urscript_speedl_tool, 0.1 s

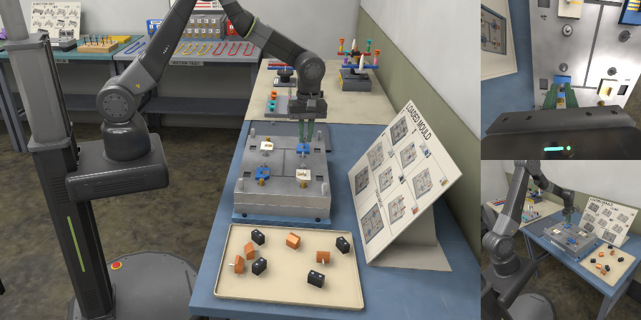R 192 551 1117, 0 100 0, -100 0 -4, 15. Base. Camera 687, -1 49 87, 100 2 0

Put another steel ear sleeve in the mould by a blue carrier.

speedl(in_tool([0.086, 0.028, 0.028, 0.00, 0.00, 0.00]), a=5)
rq_move(254)
set_base([0.000, 0.000, 0.00])
